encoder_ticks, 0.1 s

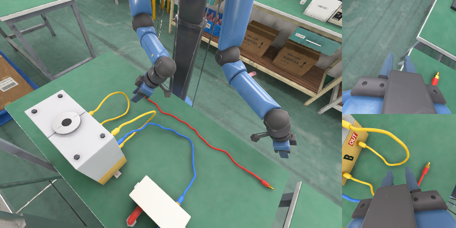R joints -49 13 86 -34 -111 105, 421 -7 103, 24 -52 -82, -91 -41 0, 34. L joints 52 8 84 -31 -66 53, 309 671 65, -10 63 -77, 99 15 0, 30. Torso joints 805. Base. Camera 763 311 663, -51 -20 -84, -48 87 8
1492,2192,3031,1659,783,3246,34,2639,2134,3003,1699,1303,2655,30,805,0,0,2048

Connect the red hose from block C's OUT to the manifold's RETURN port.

1489,2193,3030,1658,781,3248,34,2641,2136,2999,1700,1305,2653,30,805,-14,23,2001
